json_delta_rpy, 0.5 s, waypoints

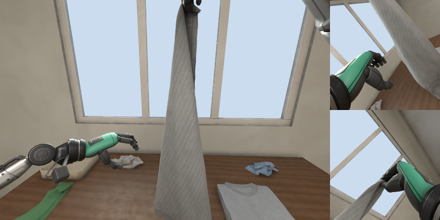R 505 -30 1605, 83 -12 -55, 56 9 82, 0, tips 17 37 125, 21 52 126, 5 50 126, -12 47 121, -28 49 109. L 519 156 1166, 42 -48 -77, -49 59 -64, 62, tips 15 -8 124, 21 -86 125, 4 -85 125, -13 -86 122, -27 -88 109. Base. Head 3 12. Camera 116 5 1437, 97 5 -25, 5 -100 0

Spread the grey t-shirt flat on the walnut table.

{"right": {"position": {"x": -0.3, "y": 0.1, "z": 0.4}, "thumb": {"thumb_x": 5.0, "thumb_y": 45.1, "thumb_z": -26.7}, "index": {"index_x": -3.3, "index_y": -27.3, "index_z": -14.2}, "middle": {"middle_x": -0.4, "middle_y": -13.5, "middle_z": -7.8}, "ring": {"ring_x": 0.0, "ring_y": -0.1, "ring_z": -0.1}, "little": {"little_x": 0.1, "little_y": 0.0, "little_z": 0.0}}, "left": {"position": {"x": -0.1, "y": 0.1, "z": 0.0}, "thumb": {"thumb_x": 0.4, "thumb_y": 0.8, "thumb_z": 0.2}, "index": {"index_x": -0.1, "index_y": 0.1, "index_z": 0.0}, "middle": {"middle_x": 0.0, "middle_y": -0.2, "middle_z": 0.0}, "ring": {"ring_x": 0.5, "ring_y": 0.6, "ring_z": -0.1}, "little": {"little_x": -0.2, "little_y": -0.5, "little_z": -0.1}}, "base": {"forward": 0.0, "left": 0.1, "turn_left": 0.0}}
